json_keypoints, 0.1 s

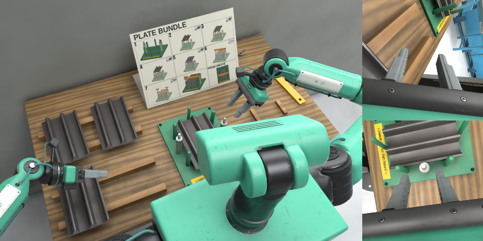R 442 -252 182, 2 51 -86, 100 -4 0, 41. L 425 232 126, -14 -86 -50, -59 -33 74, 46. Base. Camera -77 217 1100, 50 -26 -83, -42 -91 3
{"right": {"points": [439.3, -313.0, 285.4, 411.3, -250.4, 182.4, 472.3, -253.0, 182.3]}, "left": {"points": [441.6, 334.9, 185.2, 405.9, 221.2, 149.8, 444.6, 242.9, 101.5]}, "base": [0.0, 0.0, 0.000]}

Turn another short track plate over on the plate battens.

{"right": {"points": [439.3, -313.3, 285.3, 411.3, -250.6, 182.2, 472.3, -253.2, 182.2]}, "left": {"points": [434.1, 405.6, 175.5, 407.4, 286.0, 154.2, 431.5, 308.7, 97.6]}, "base": [0.0, 0.1, 0.000]}
